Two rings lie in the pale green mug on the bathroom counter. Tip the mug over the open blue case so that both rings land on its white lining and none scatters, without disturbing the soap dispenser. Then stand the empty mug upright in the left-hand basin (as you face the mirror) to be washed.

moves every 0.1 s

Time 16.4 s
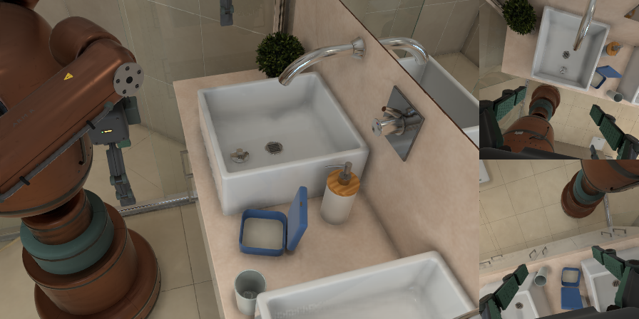C547 R445639372500600500476500597138e395598306 L488601460500600500524500403138e410560496

R500500500500500500460
R502502501502502500460
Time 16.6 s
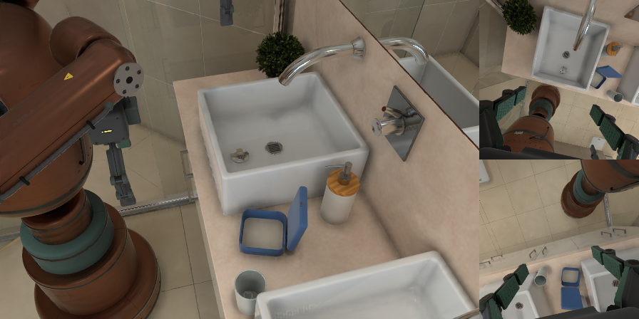C547 R445639372500600500476500597134e395598306 L488601460500600500524500403138e410560496

R506505502506505499460
R514511504513510499465
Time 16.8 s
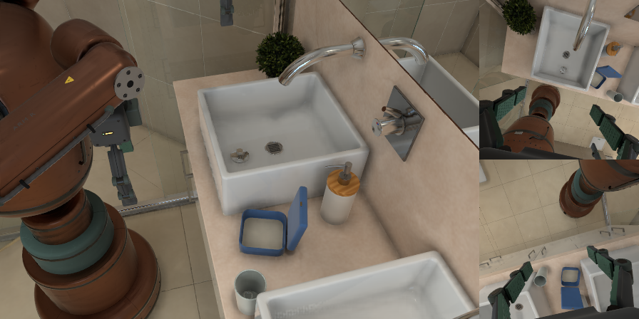C547 R446640373500600503478497598119e395598305 L488601460500600500524500403138e410560496

R522518505520516499500
R530524506527522499500
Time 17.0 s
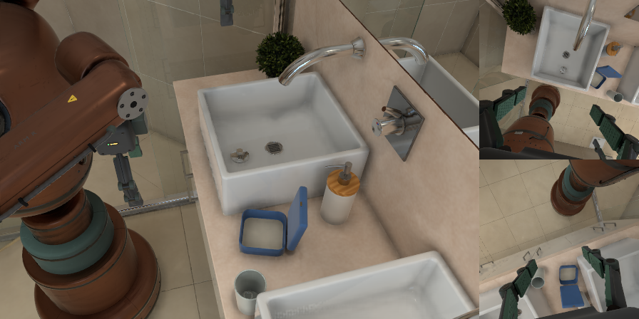C547 R449643373501599513486487598100e393601304 L488601460500600500524500403138e410560496

R536529507533526499500
R539531507536529499500 L499499501
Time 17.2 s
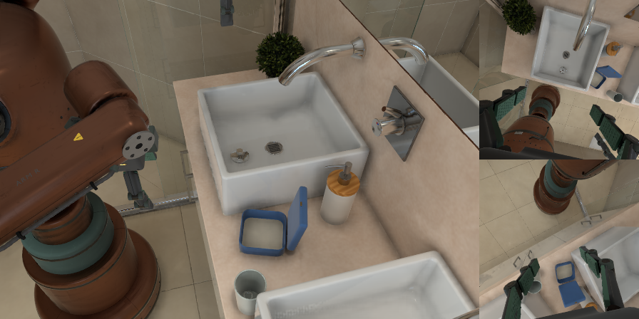C547 R453646374503597525496475597096e390606301 L488601460500600500524500403138e410560496

R540532506537531499500
R538532504537533499500e462545484
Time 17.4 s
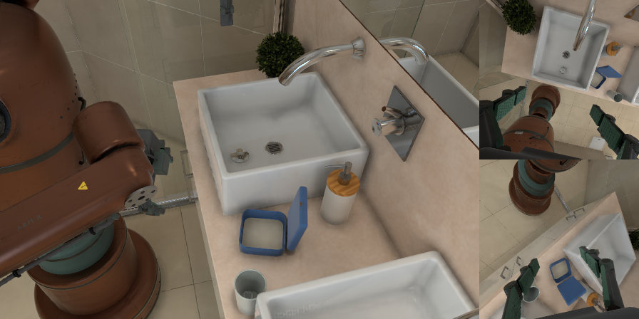C547 R461652376510588546514453587096e385613298 L488601460500600500524500403138e410560496

R537531503537534498500
R535530500536536498500
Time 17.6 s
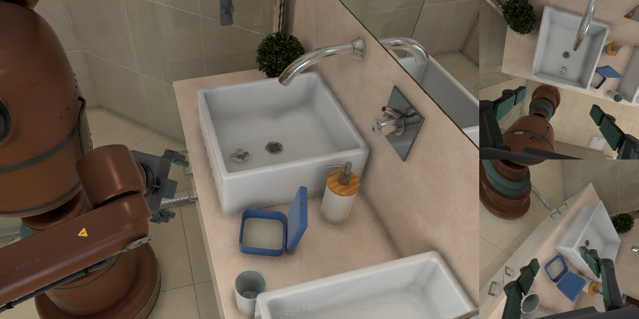C547 R467657376520578559528438573096e380619296 L488601460500600500524500403138e410560496

R532529498534537498500
R529527496533538498500e454554496
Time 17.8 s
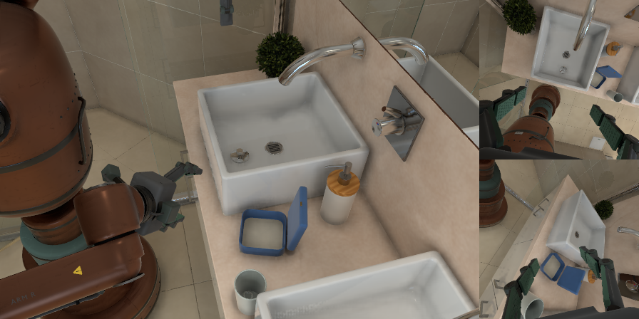C547 R470661376529570566537429560096e374627295 L488601460500600500524500403138e410560496

R527526495532538498500e454551499
R524525492532539499500 Le500501499
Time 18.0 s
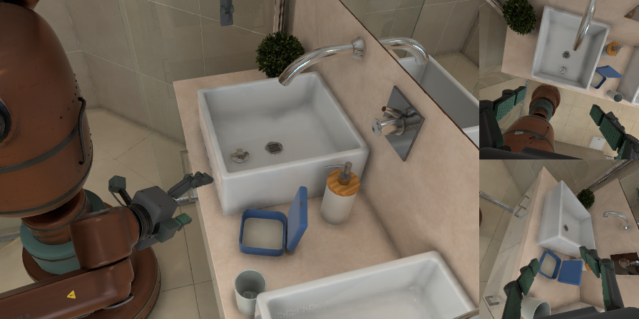C547 R476666375546555569548419533096e367635294 L488601460500600500524500403138e410560496

R522524489531539499500
R520523487531539500500
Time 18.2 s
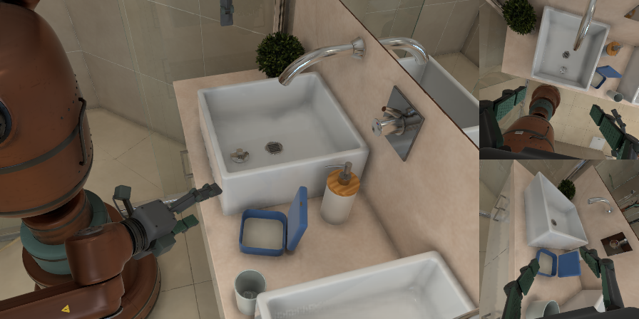C547 R479670373560544567552415509096e361641295 L488601460500600500524500403138e410561496

R518523485530539501500
R517523483530538502500
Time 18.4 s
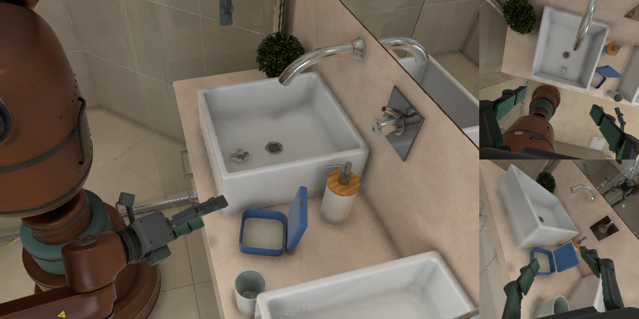C547 R482673371573535559552416485096e356647296 L488601460500600500524500403138e410560496

R516522481530537504500
R515522479530537505500
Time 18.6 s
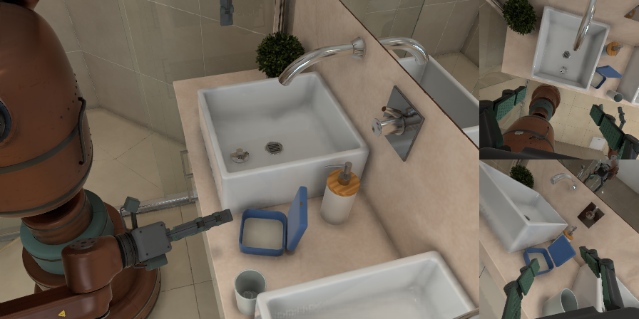C547 R485677368582528549549421462096e353650297 L488601460500600500524500403138e410560496

R513521478530536506500
R512521477530536506500e519491497
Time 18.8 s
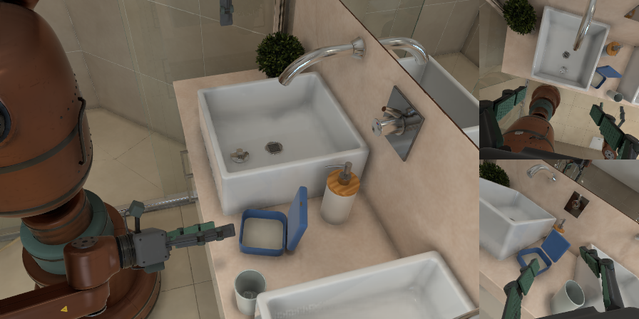C547 R487680365590524537542431442096e354649296 L488601460500600500524500403138e410560496

R512521475529536507500e525497498
R510520475529537508500e530503499
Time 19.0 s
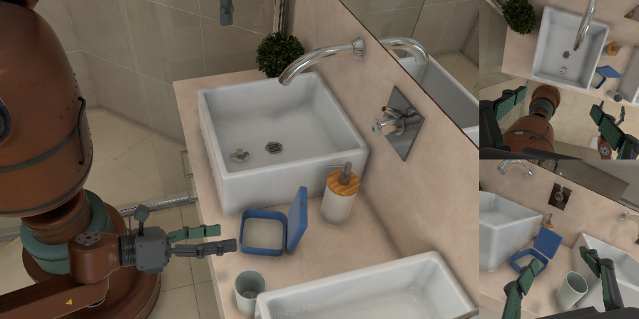C547 R489683361595522524532443425096e357648296 L488601460500600500524500403138e410560496

R509520475528538510500e535510501
R507520476527538511500
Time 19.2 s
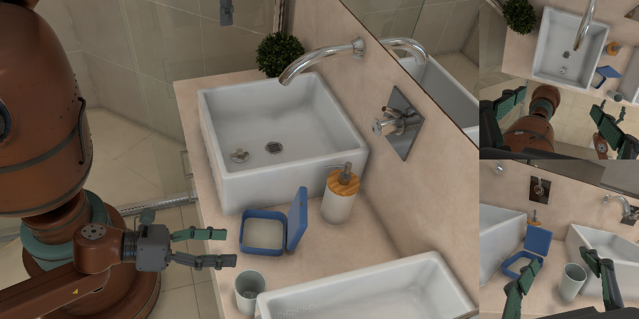C547 R491686358597524509519457412096e361649296 L488601460500600500524500403138e410560496

R505519479526538512500
R503517482525538513500
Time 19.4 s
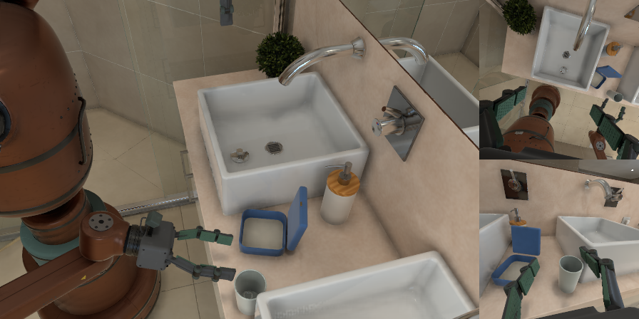C547 R492688355596528497507467406096e367653297 L488601460500600500524500403138e410560496

R502515486524538514500
R501511490524537515500
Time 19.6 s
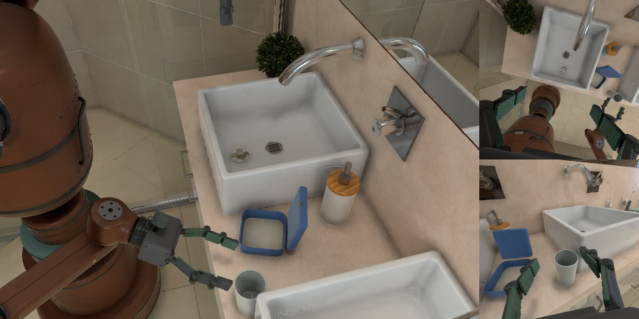C547 R492691352590537479485483403096e373658298 L488601460500600500524500403138e410560496

R500508494523534515500
R499505498519529513500e547537523
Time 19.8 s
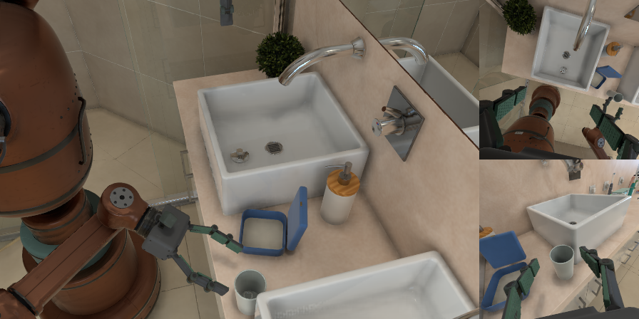C547 R492692350583547469468493405096e381664302 L488601460500600500524500403138e410560496

R498503500515522510500e538530522
R498501501510515507500
